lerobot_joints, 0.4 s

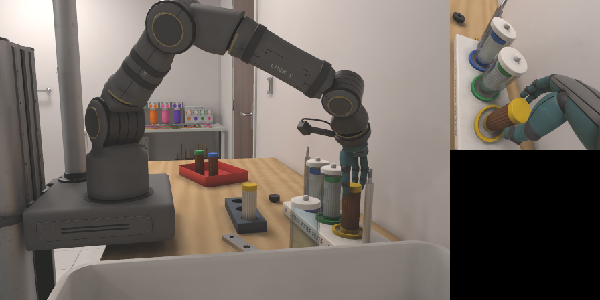R joints 55 41 36 86 17 46 -79, 535 -147 134, 0 0 -100, 77 64 0, 52, tips 13 6 104, 20 71 105, 5 71 105. Torso joints 582. Base. Camera 144 -812 328, 18 97 -16, 98 -19 0
{"j1.pos": 54.8, "j2.pos": 40.6, "j3.pos": 35.7, "j4.pos": 86.3, "j5.pos": 16.7, "j6.pos": 45.8, "j7.pos": -79.4, "grip.pos": 65, "thumb_x.pos": 12.6, "thumb_y.pos": 6.3, "thumb_z.pos": 104.4, "index_x.pos": 19.8, "index_y.pos": 71.3, "index_z.pos": 105.4, "middle_x.pos": 5.5, "middle_y.pos": 71.2, "middle_z.pos": 105.4, "t1.pos": 582.3, "forward.pos": 0.0, "left.pos": 0.0, "turn_left.pos": 0.0}

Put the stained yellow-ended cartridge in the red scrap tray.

{"j1.pos": 54.9, "j2.pos": 41.6, "j3.pos": 35.6, "j4.pos": 86.8, "j5.pos": 16.6, "j6.pos": 44.6, "j7.pos": -80.2, "grip.pos": 60, "thumb_x.pos": 12.6, "thumb_y.pos": 8.8, "thumb_z.pos": 104.5, "index_x.pos": 19.8, "index_y.pos": 69.0, "index_z.pos": 105.4, "middle_x.pos": 5.5, "middle_y.pos": 69.5, "middle_z.pos": 105.0, "t1.pos": 582.3, "forward.pos": -0.1, "left.pos": 0.1, "turn_left.pos": 0.0}
